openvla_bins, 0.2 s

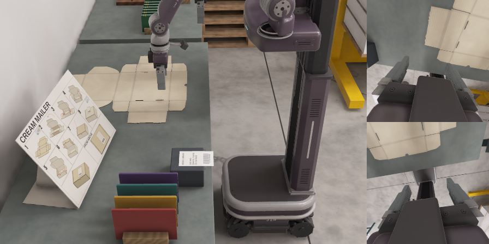R 74 -456 2039, 3 81 58, 1 -58 81, 94. L -79 -161 1792, 3 81 58, 1 -58 81, 94. Base. Camera 1103, -3 -81 -58

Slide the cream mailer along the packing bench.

129 129 126 128 128 128 255 128 129 127 128 128 128 255 128 127 128
